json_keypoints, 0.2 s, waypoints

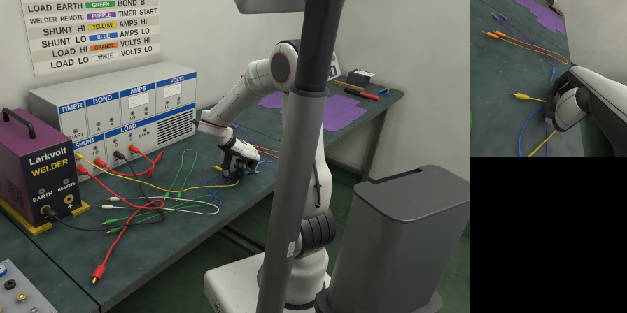R 535 -90 3, 7 2 -100, 19 -98 0, 0, tips 26 58 155, 28 75 157, 9 64 89, -14 61 79, -31 60 72. Base. Camera -440 486 717, 75 -44 -49, -47 -88 8
{"arm": {"points": [527.0, -91.7, 122.4, 533.3, -79.8, 2.7, 537.0, -99.5, 2.6], "thumb": [25.6, 58.0, 154.9], "index": [28.1, 75.2, 156.6], "middle": [9.1, 63.9, 88.8], "ring": [-14.2, 61.0, 79.3], "little": [-31.4, 59.7, 72.0]}, "base": [0.0, 0.0, 0.000]}

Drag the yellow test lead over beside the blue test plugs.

{"arm": {"points": [531.0, -116.6, 125.8, 537.5, -104.8, 6.1, 541.2, -124.5, 6.1], "thumb": [26.5, 73.4, 146.3], "index": [29.4, 60.8, 147.8], "middle": [9.2, 63.4, 89.0], "ring": [-14.2, 60.8, 79.3], "little": [-30.9, 59.6, 72.1]}, "base": [0.2, 0.1, 0.000]}
